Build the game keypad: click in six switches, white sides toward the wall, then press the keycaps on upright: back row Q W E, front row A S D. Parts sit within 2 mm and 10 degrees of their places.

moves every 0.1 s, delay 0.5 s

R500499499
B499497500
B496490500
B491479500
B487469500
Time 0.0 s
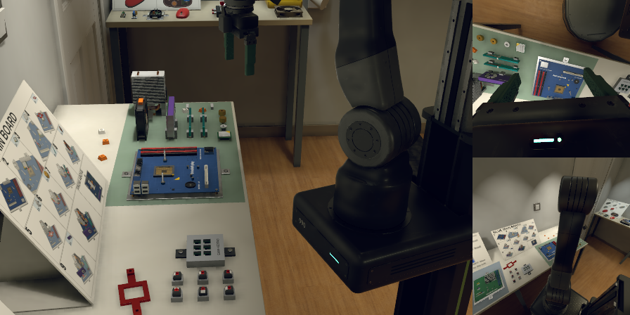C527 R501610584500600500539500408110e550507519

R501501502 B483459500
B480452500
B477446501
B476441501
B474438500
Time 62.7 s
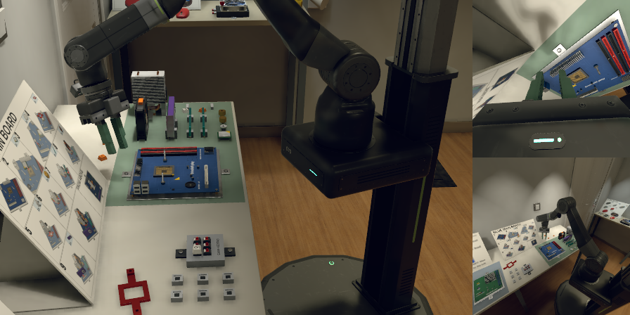C527 R428653562527594478562500578026e487541572

R499514504
R502506498
R502502498
hold
hold
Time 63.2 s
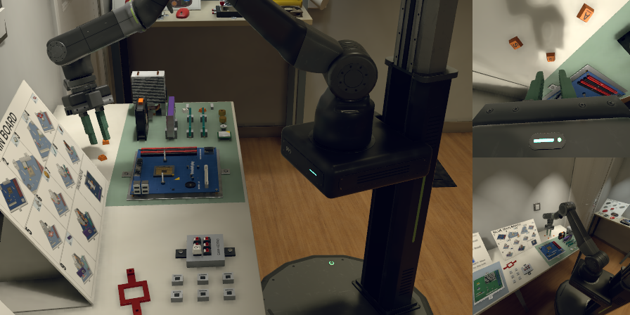C527 R415660582526593474572500570026e477552583

R501499500
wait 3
R501499498
hold
R502499498
hold
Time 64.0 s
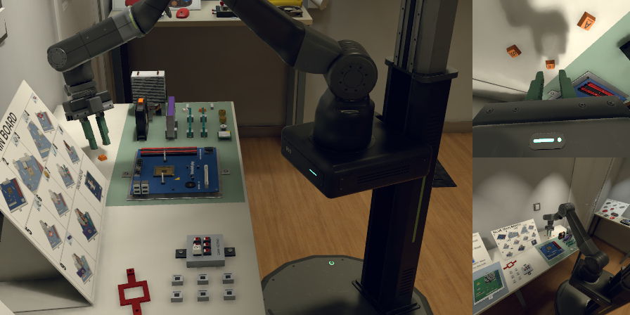C527 R415663582525593474572500570026e476554583

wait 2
R503506498
R505513496
R505514496
R503509497
R503505498
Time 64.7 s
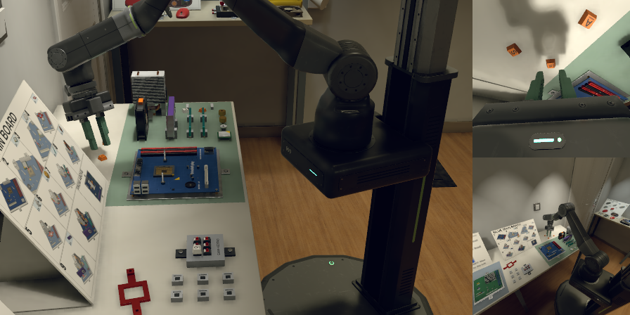C527 R415663581525593474572500570026e476554583

hold
R501500499
hold
R501500499500500500497
hold
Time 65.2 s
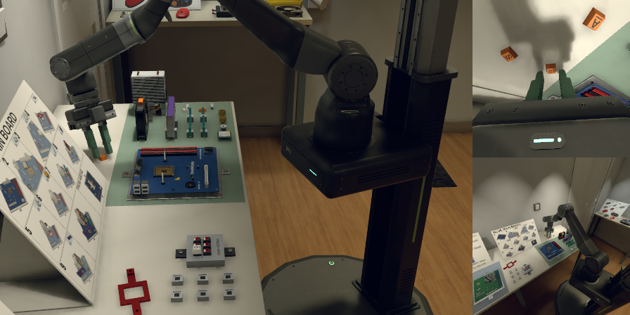C527 R417668580525593474572500570026e475556582

hold
R501499500500500500497
hold
R501499500500500500497
hold
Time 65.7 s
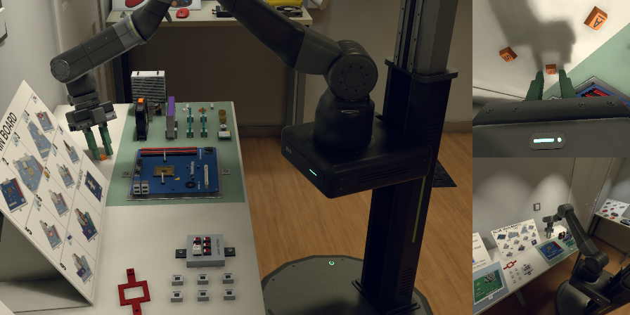C527 R417669579525593474572500570026e475556582

R501499500500500501497
hold
R501499500500500500497
R501499499
hold
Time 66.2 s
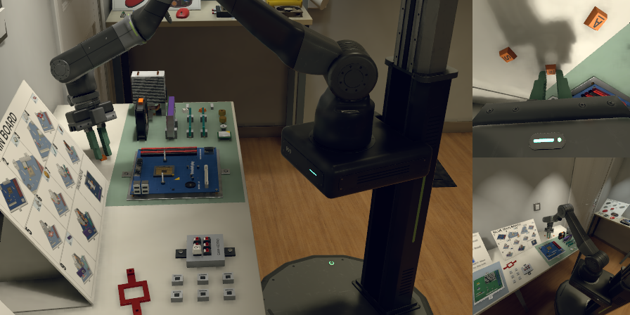C527 R417669580525593474572500570016e474556582

hold
hold
R500494501
R499488502
R498478502500502500500
R500470498500503500500
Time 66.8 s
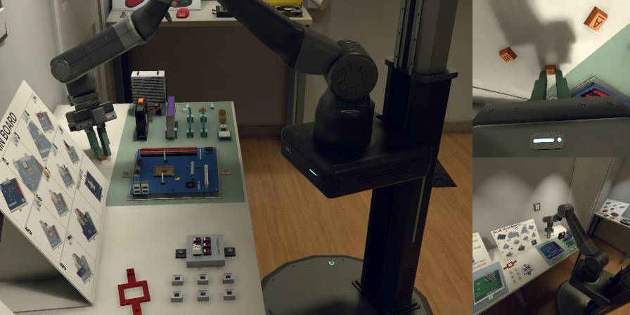C527 R417669579525593474572500570014e475556582

R510465482500506500500
R522466464500508500500
R531475451500509500500
R536487447500510500500
R538495445500511500500
R538498445500512500500
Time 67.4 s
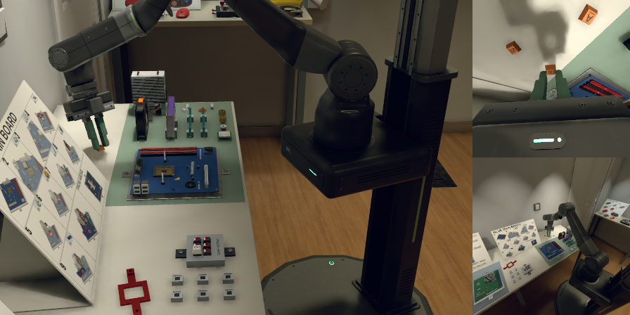C527 R416661580525593474573500568014e477552583

R537499445500513500500
R537499445500513500500
R537499446500512500500
R538499446499512500500
R538499446499512500500
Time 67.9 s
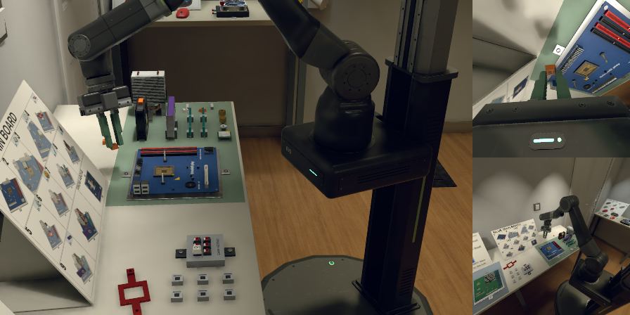C527 R432651556519593470584500554014e492536572

R537499446499512500500
R537499446500512500500
R537500446500511500500
R537502446500509500500
R536504448499508500500
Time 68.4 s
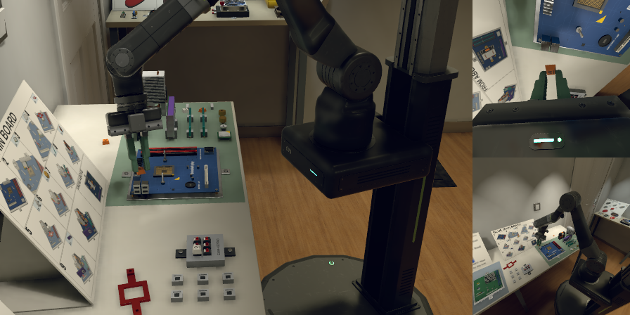C527 R453651524511593466595500531014e510526556

R531507455499506500500
R525510465499504500500
R515511479
R507511491
R502506498
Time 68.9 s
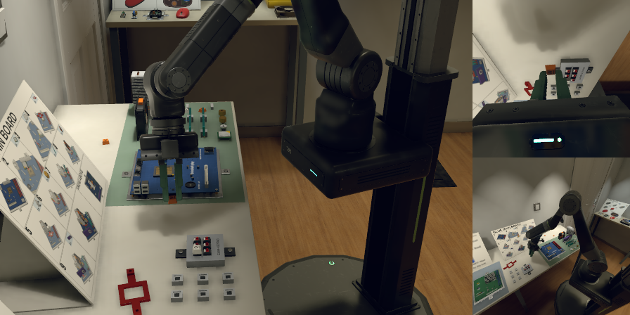C527 R473651495504594465599500512014e523524542

hold
hold
hold
hold
hold
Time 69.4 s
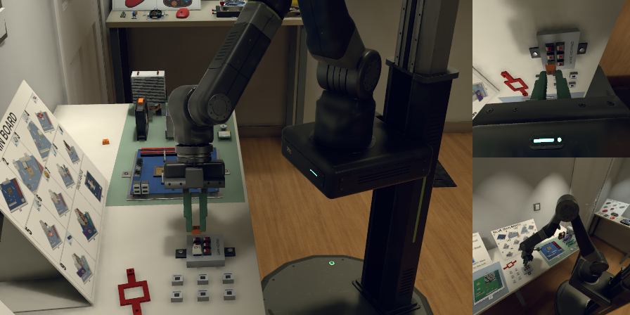C527 R482657481502593464600500507014e526527535

R500499502
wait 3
R501507501500501500500
R501514501
R501514501
R500508501
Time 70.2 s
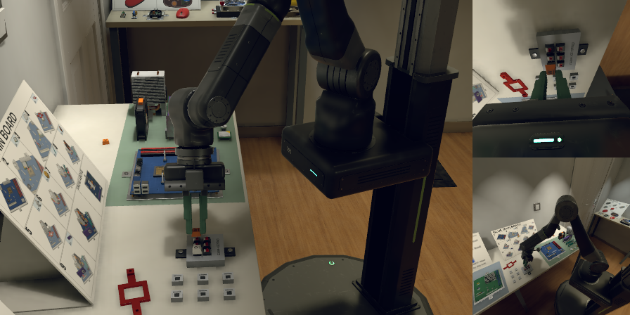C527 R482657481502593464600500507014e525527535

R501505502
R501504501
R501505500
R500506500
R500508500
R500510500
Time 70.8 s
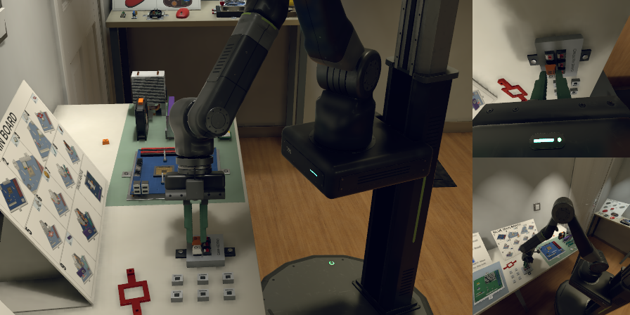C527 R482663481502593464600500506014e523530532

hold
hold
R500504500
R501500501501500500504
R501499501
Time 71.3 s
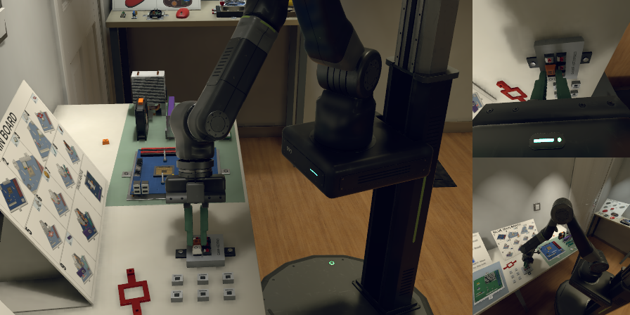C527 R482664481502593464600500506014e522531531

R500499501500500500500
hold
R502498502
R502494501
R500487502500500500507
R499481510500502500500
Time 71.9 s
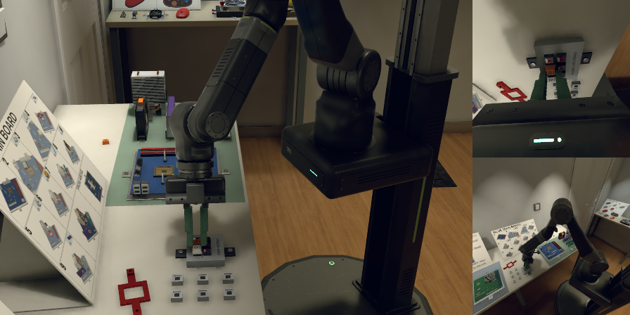C527 R482664481502593465600500506014e523531531

R498479523500504500500
R496481540501507500500
R494486555501509500500
R493491563501510500500
R493494564502511500500
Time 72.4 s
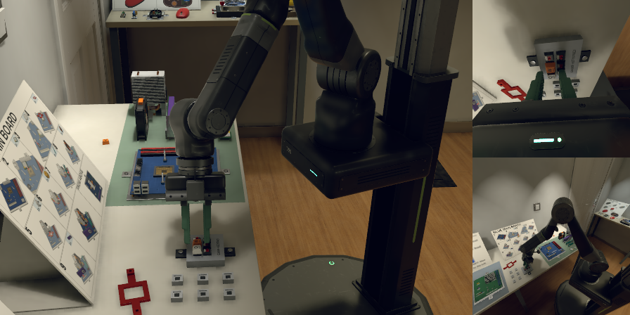C527 R482660482502593464600500506025e524528534

R493497564502513500500
R493499564502514500500
R493499564502514499500
R493499564503514499500
R493500564503514500500
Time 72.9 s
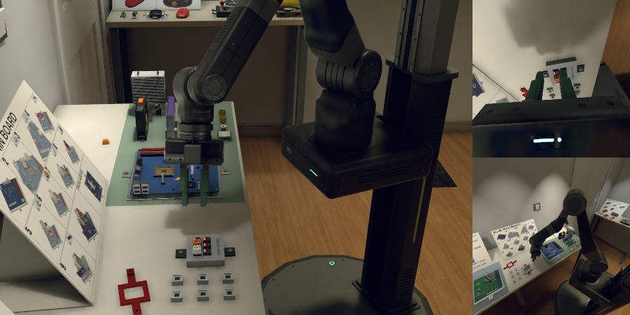C527 R479653504498594465600500493025e526520548

R493501564502515500500
R493501564502516499500
R493500564503516499500
R493500564503515499500
R493500564502515499500
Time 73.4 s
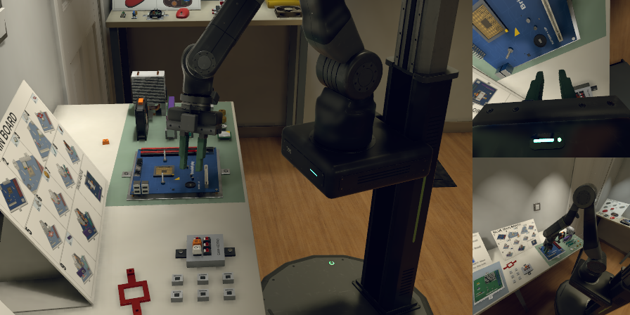C527 R475652541490595470594499466025e526515566

R492500564502515499500
R493500564503515499500
R493500564503515498500
R492500564502515498500
R492501564502514499500
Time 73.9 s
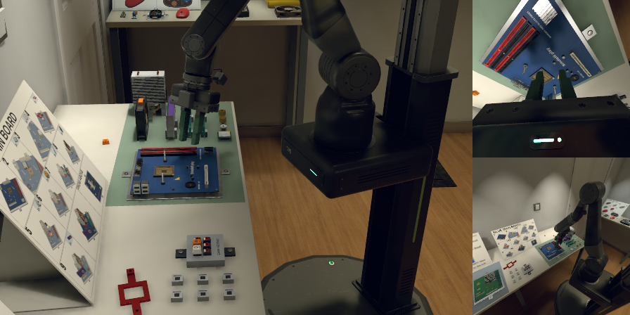C527 R471652574484596477581499442025e523514581

R492501564502513499500
R492502563502512499500
R492503563502511499500
R492506563501511498500
R492510561501509499500
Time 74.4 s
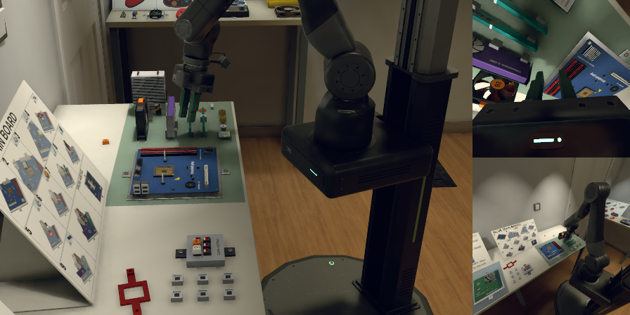C527 R467653608481597484562499422025e519516596

R493515551501506499500
R494518538501503500500
R496517522
R498513509
R499506502
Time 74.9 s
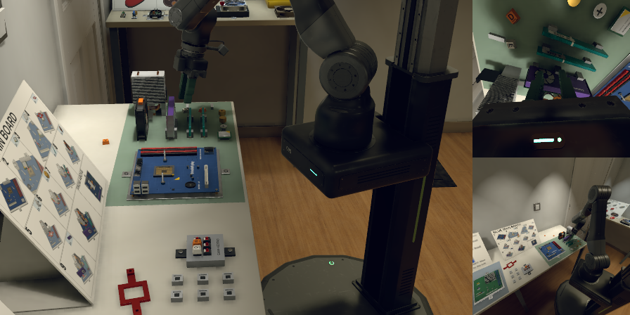C527 R462655642481598489545499411025e513523613

hold
hold
hold
hold
R501500499
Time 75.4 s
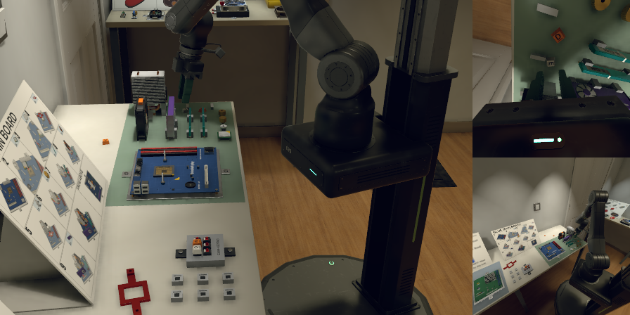C527 R460662656481598491541499409025e508529621

R501500497
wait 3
R500501500500502500500
R500504500500503500500
R500508499
R500510499
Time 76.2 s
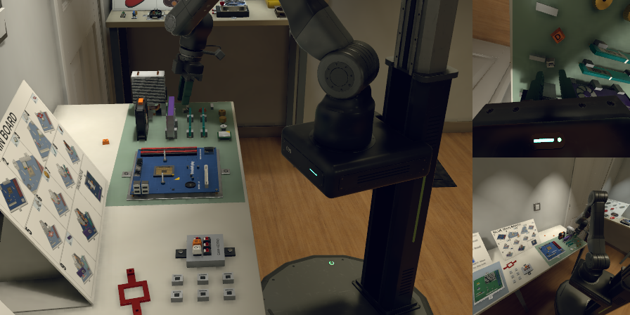C527 R460663655481598491541500409025e507529621

R500510499
R500508499
R500505499
R500503500
hold
